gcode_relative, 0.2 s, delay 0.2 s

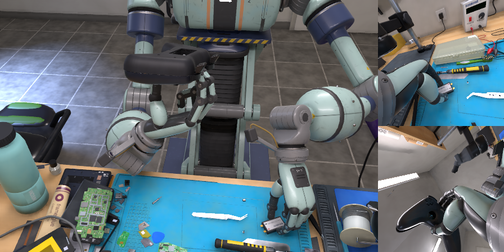R 573 -60 1085, -30 7 95, 26 97 1, 57, tips 16 8 125, 24 81 125, 7 81 125, -10 43 56. L 627 141 767, 11 -20 -97, -90 -43 -2, 13, tips 15 -26 125, 16 -63 125, 6 -44 73, -10 -40 65. Camera 1050 12 1388, -75 -10 -65, -12 99 -1

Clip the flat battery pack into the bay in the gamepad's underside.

T1 G91 G1 X-0.5 Y-0.2 Z-0.2 A0.0 B0.0 C0.0 S42.1
T2 G91 G1 X-0.4 Y0.2 Z16.5 A0.0 B0.0 C0.0 S0.3
T2 M100 (thumb) -0.5 7.5 2.6
T2 M100 (index) -1.6 -6.7 2.7
T2 M100 (middle) 0.0 0.0 -1.0
T2 M100 (ring) 0.0 -0.1 -1.3
